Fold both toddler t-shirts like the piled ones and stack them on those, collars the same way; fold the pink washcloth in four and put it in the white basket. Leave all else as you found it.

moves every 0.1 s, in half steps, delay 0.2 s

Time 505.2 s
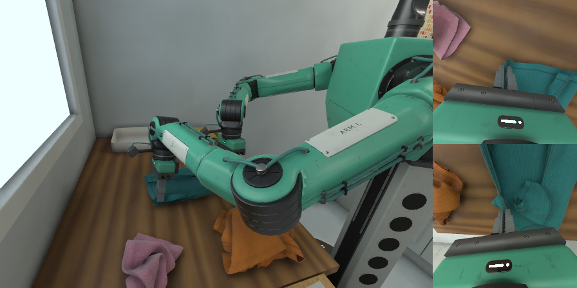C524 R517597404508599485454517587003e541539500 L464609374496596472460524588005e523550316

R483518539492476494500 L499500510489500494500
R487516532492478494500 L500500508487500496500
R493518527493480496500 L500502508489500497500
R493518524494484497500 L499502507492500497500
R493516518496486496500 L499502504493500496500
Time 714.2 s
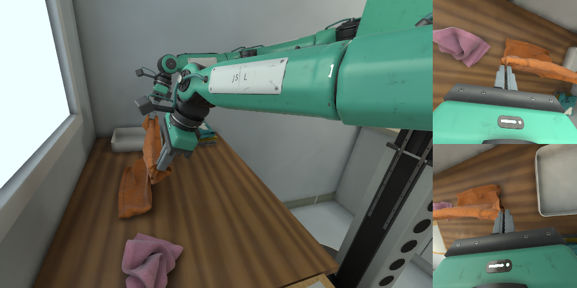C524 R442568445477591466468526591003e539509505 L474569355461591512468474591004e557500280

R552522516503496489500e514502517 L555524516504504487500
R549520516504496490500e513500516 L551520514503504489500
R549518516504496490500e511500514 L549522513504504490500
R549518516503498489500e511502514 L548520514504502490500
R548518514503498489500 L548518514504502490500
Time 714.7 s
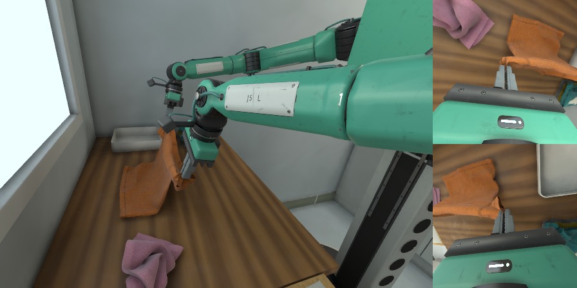C524 R455575450487594469468525591003e544509512 L487576359471594516468474591004e559504278

R548518517504496490500 L548516514504504490500
R548516517504496490500 L547518513504504490500
R548514514504498490500 L548518514503502489500e503508500
R547514516503498489500 L548514514501502490500
R545514514501496490500 L547512513503502492500
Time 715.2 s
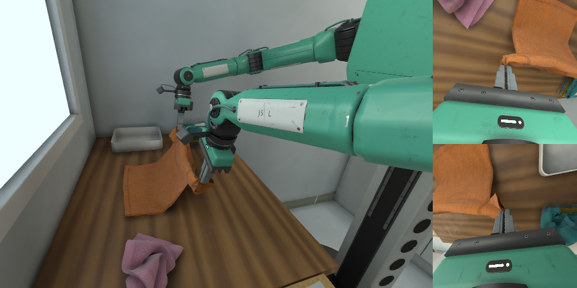C524 R467580454497596472468526591003e548509517 L499582363480596521468474591004e561507276

R545512514503496492500 L547514513504502490500
R545510514503498492500 L545514512504504490500
R544510513504498490500 L545512512503504492500
R542510514504498490500 L542510512503502492500
R541508513503498492500 L542508512503502492500
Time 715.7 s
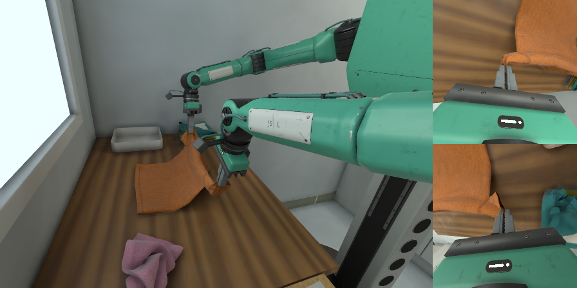C524 R479585458506597475468526591003e553509521 L511586367489597524468474591004e562511275

R542506514503498492500 L541508510503502492500e503506500
R542504514503498492500 L542508512503502492500e501504501
R540504512503496492500 L540506512503502492500
R537506512501496493500 L538504510504502493500
R537504512501498493500 L535502510503502494500
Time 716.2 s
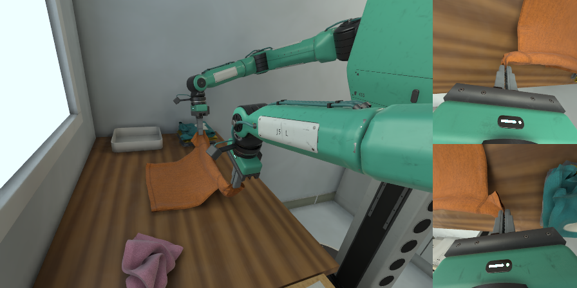C524 R489587462514596478468526591003e557509525 L521588371497596526468474591004e563513275

R537502512501498493500 L535502510501502493500
R532500510503498494500 L535502510501502493500
R532500510503498494500 L534502509503502494500
R531498509503498494500e504490507 L530500507503502494500
R530498507501498493500 L530500507503502494500
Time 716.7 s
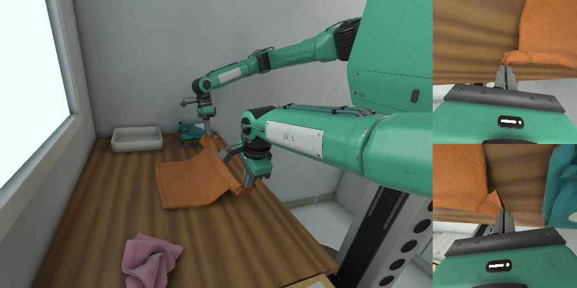C524 R498588466520596480468526591003e560508528 L530589374503596528468474591004e565515275

R525496509503498494500 L527498507503502494500
R525498509501500496500 L525498506
R516498504500500497500 L517498503500500497500
R508498500
hold
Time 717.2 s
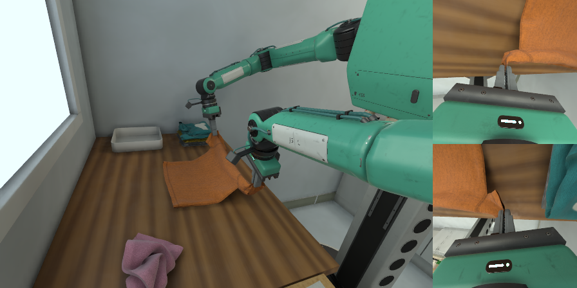C524 R505589468525595482468526591003e562506530 L537590376508595530468474591004e565517274

hold
hold
R501496499
hold
R499496499
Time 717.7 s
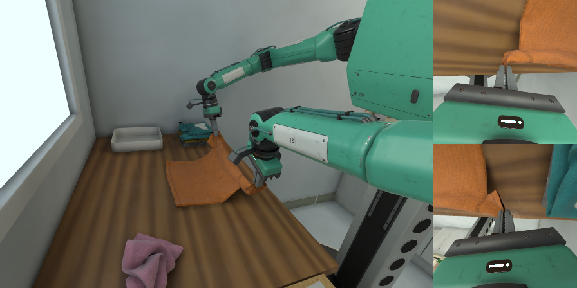C524 R505589468525595482468526591003e562506530 L537590376508595530468474591004e565517275

hold
hold
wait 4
R503490500501500499500 L501488499501500499500
R503482500 L503476497e494482497
R503478500503498497500 L503470497503502497500e494480497
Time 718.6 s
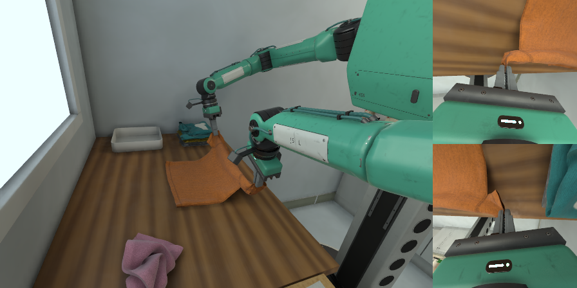C524 R504587468526595482468526591003e562506530 L537588376509595530468474591004e565516274

R503480500501498496500 L504470499501502496500
R501484501503498494500 L503474497501502496500
R500486500503498494500 L500478497503500494500
R499490499 L499488496501500496500
R497496497501498499500 L494496494501502496500
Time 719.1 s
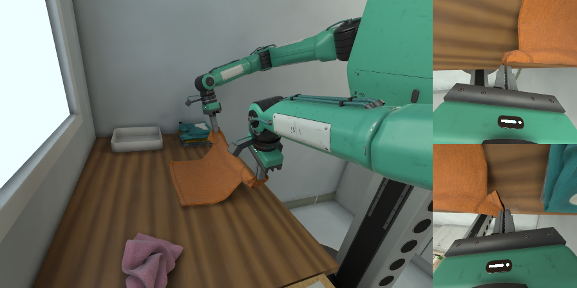C524 R504584468530594484468526591003e561505529 L537582376513594532468474591004e565512273

R492506497 L487508493
R483514494 L479516490
R476522493 L473526487
R473524490 L470530484
R473528490500502503500 L470536484499498504500
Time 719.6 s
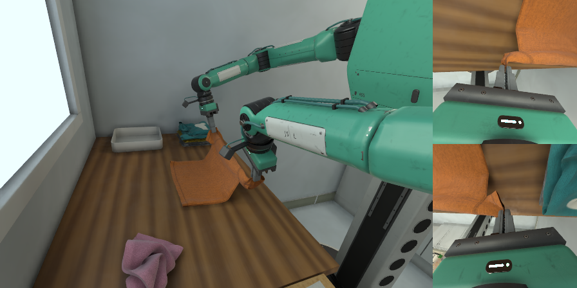C524 R500586468531594485467525591003e557507526 L532585374515594532468474591004e565514274

R472530488499502504500 L469538486499498507500
R472534488499502507500 L469542486499498507500
R473536490497502508500 L469544486497498506500
R479536490497502508500 L476544490496496507500
R483532494499502507500 L484538493497496508500e499512510
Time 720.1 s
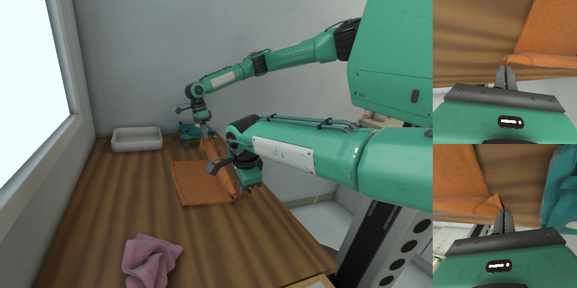C524 R492597465526595483468526591003e553512520 L523597370510595530468474591004e565519277

R490528496497502508500 L493534496499498510500e500508506
R494526497496502510500 L497528494499498510500
R497524497497502511500 L499524496497498508500
R499522499497502508500 L499522496497496508500
R499518499499502507500 L500518497497498508500
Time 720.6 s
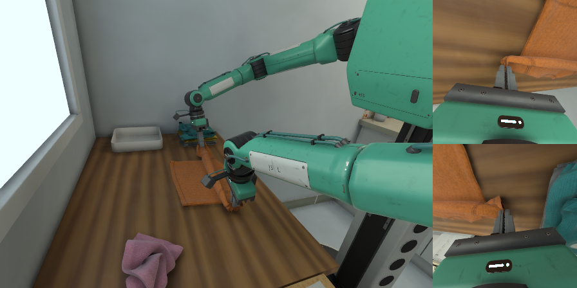C524 R489604464518596480468525591003e553516519 L521606369502596528468474591004e565521278

R499514499499502507500 L500514497497498508500
hold
R503500500
hold
hold
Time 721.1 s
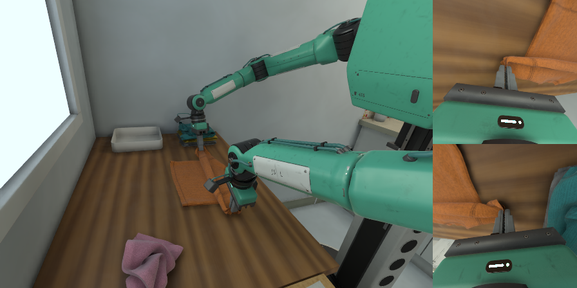C524 R488607464515597479468525591003e554517519 L520608369498596527468474591004e566523278

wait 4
R504504499503500503500 L504504499494498500500
R506508500506500509500 L507508499490498501500
R507508501507500510500e500494503 L508510500487498501500
R506506503507502510500 L510508499487498501500
R504504501507502510500 L507506499486498503500
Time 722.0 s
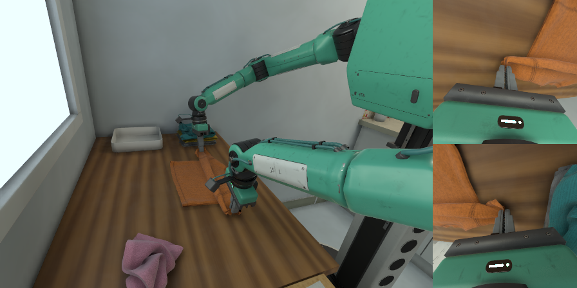C524 R489609464510598482467520592003e555517520 L521610369497598520467480592004e564523280

R503502503508502509510 L506504497487500501504
R503500503510500507505 L507500496487500498500
R501500504511500506500 L507498496489500497506
R503498503513500504500 L506498494487500496500
R501498504513500504513 L506500494487500496506
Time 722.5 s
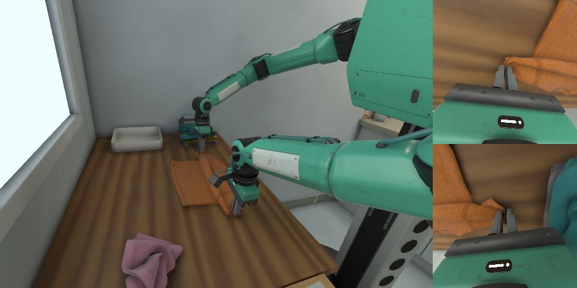C524 R490610466503600491467510594006e556516521 L523611368497600509467491594012e562522285

R500498506513500504500 L506500494487500496500
R501498507513500504500 L504500493489500497500
R501496507510500504500 L507498490492500497500
R500498508 L509498486492500497500
R498498513504500501500 L510498482
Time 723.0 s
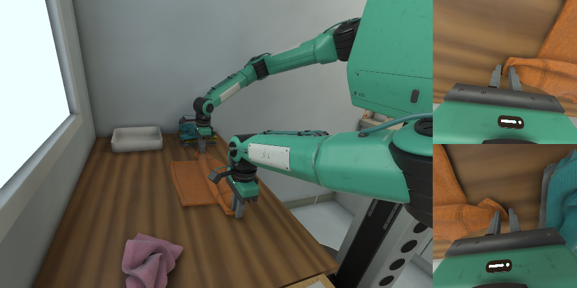C524 R489610467500600500467500594019e555515521 L523611367500600499466501594018e559521288

R497498517 L510498479494500497500e499492496
R496496518504500501500 L511498475494500497500e497490494
R496496518 L510498473493500499500
R496498516504500501500 L510500476493500499500
R497496511503500503506 L509498483494500497507
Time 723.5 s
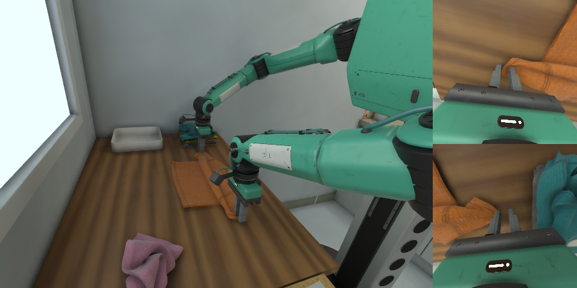C524 R488610472499600503467497594019e555515521 L525611361503600494467507594018e559519287

R503494503 L503496492497500500500
R506492497499500501512 L499492496500500503508
R509484489497500500500 L494484500503500503500
R513474482496500501508 L489476503504500504507
R519466476 L483466506506500506500
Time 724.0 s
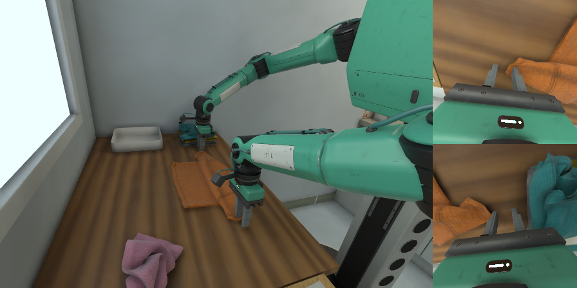C524 R488609472498600503467496594032e556514522 L525610359502600492467509594032e559518285

R523460472497500503508 L479460507506500506508
R523454466496500501500 L476456510504500504500
R526448461496500501507e503482509 L473452513504500504508
R529444458496500501500e500482506 L467446515506500506500
R529448458497500503500e499484504 L469448517506502506500
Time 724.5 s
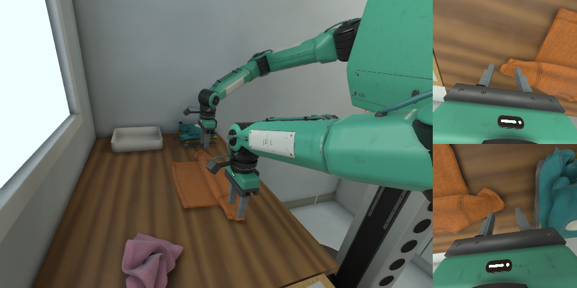C524 R494597464496600500467499594055e558510526 L518598362497600496466503594055e558513284

R519466470 L480466511
R510486487
R503498497499500499500
R501498499
hold
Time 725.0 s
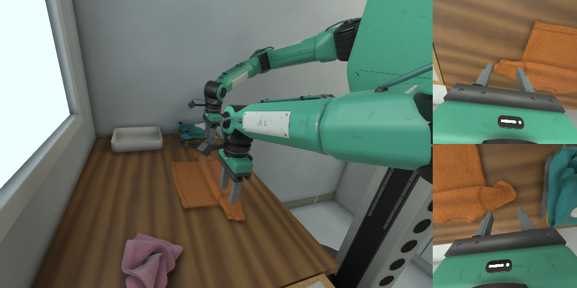C524 R497592459495600498467500594055e558508527 L514593364496600498467500594055e557510285

hold
hold
R501496499e497506500 L503496500e496500501
Re499512501 Le494504500
Re499518501 Le496510499
Re500520503 Le497512497
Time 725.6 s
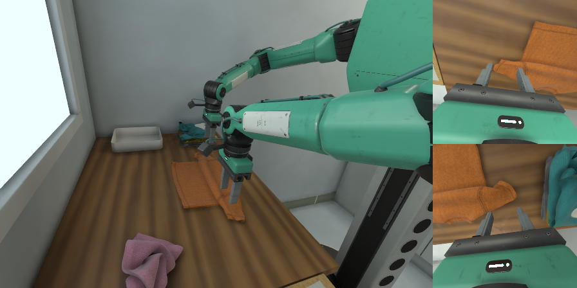C524 R497591459495600498467501594055e558509527 L514593364496600498467500594055e556510285

Re500522503 Le499516496
Re500524503 L503496497e499520496
Re500526503 Le499520496
Re500526503 Le497518497
Re499524501 Le497518497
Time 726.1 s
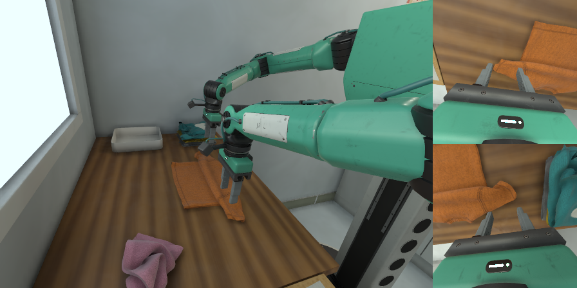C524 R497591459495600498467500594055e559514528 L514592364495600498467500594055e556514283

Re499524501 Le497518497
Re499526501 Le497518497
Re499528501 L503500497e497518497
Re499528501 Le497520497
R501498499e497528500 Le497522500
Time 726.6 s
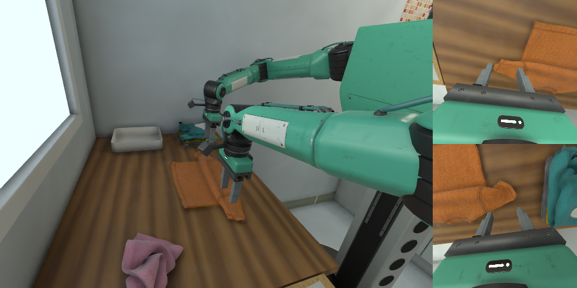C524 R497591459495600498467500594055e560521530 L514593364496600498467500594055e555518282

Re497526500 L503498500e497520500
Le499512499
hold
hold
hold
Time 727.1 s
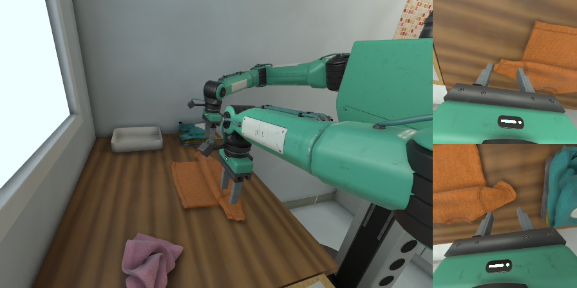C524 R497591459495600498467500594055e560525530 L514592364495600498467500594055e555522281

hold
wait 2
R501498496 L503500497
R501498490 L504500493500498500500 B500499498
R500498486500498500500 L506500486 B501499495
R500498480500496500500 L509498480500496500500 B502498492
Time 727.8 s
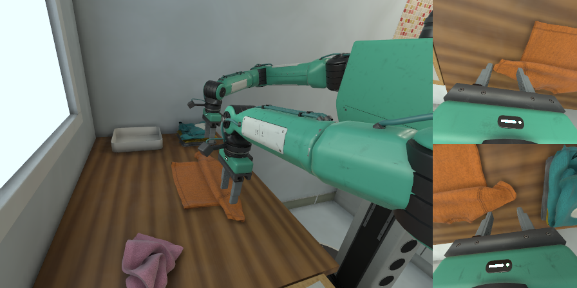C524 R497591458495600498467500594055e559526530 L514593364496600498466500594055e555522281

R497498475501496501500 L511498475500496500500 B502497490
R495498466501494501500 L513498470500494500500 B502497488
R496498462500494500500 L517498466500494500500 B502496486
R496498456500494500500 L517498461500494500500 B503496484
R495498452500492500500 L519500456499492501500 B504495482
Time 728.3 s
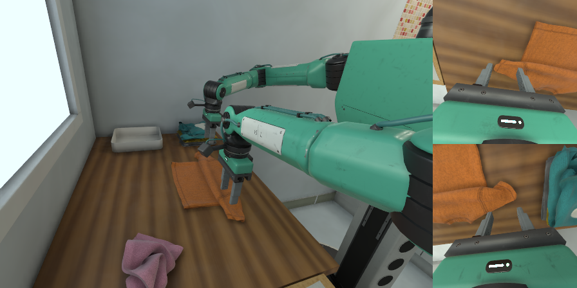C524 R497592458495600498466500594055e559527531 L514593364496600498466500594055e553522280

R493498448500492500500 L519500453499492501500 B504495480
R493498442500492500500 L522500448500492500500 B504494478
R495498441499490501500 L523498446500492500500 B504494478
R493498439499490501500 L524498445500490500500e531494452 B504494477
R492498438500490500500 L526498444500490500500e531494455 B504493476
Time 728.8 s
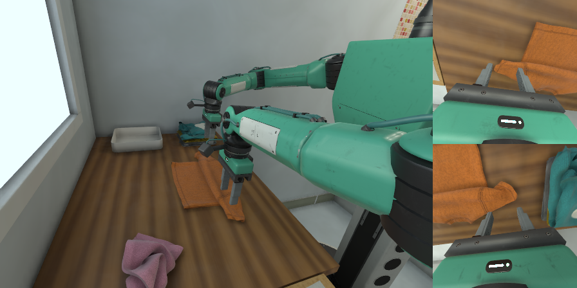C524 R497592458495600498466500594055e558530532 L514593364495600498466500594055e549522278

R492498435500490500500 L524498442500490500500e534494452 B504493475
R492498435500490500500 L524498442500490500500 B505493476
R493498436500490500500e459502459 L526498444500490500500 B505494476
R493498436501490501500 L526500444500490500500 B505494476
R493498439501492501500 L523500446500490500500 B504494477
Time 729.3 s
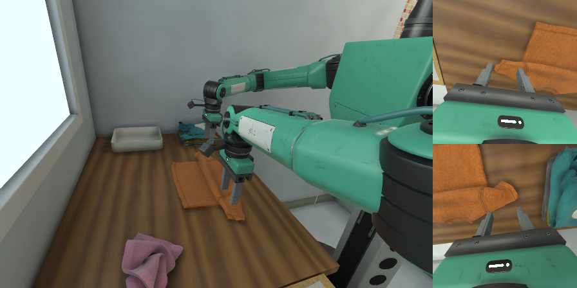C524 R497592458496600498466500594055e556533532 L515593363495600498466500594055e545520277

R493498442500492500500 L523498449499490499500 B504494478
R493498448499492501500 L522498453499492499500 B503494479
R495498452499492501500 L519498456500492500500 B503494481
R495498455500492500500 L519500459500494500500 B503495483
R496498459500492500500 L517498463500494500500e526494472 B503496484
